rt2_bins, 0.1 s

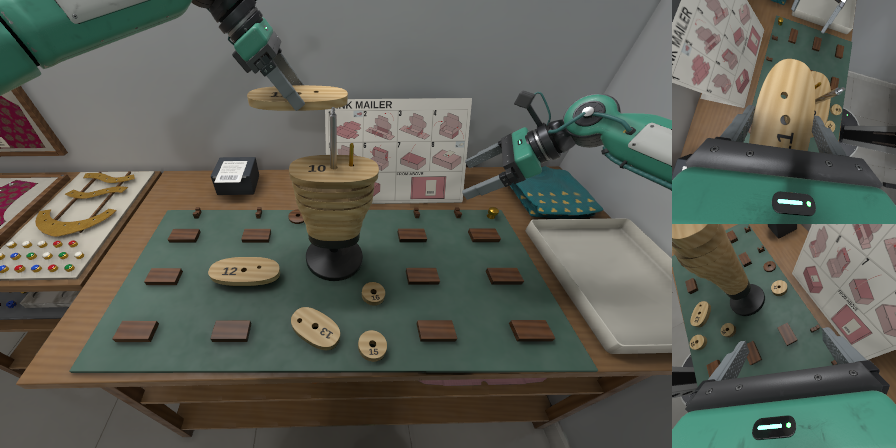R 666 -289 1028, 25 67 -70, 94 -34 1, 110. L 698 73 1189, 0 -57 -82, -100 -7 6, 83. Base. Head 0 44. Camera 138 -1 1396, 72 0 -70, 0 -100 0

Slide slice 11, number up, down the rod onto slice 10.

0 128 128 128 128 128 128 0 126 121 134 128 128 128 86 128 128 128 128 128
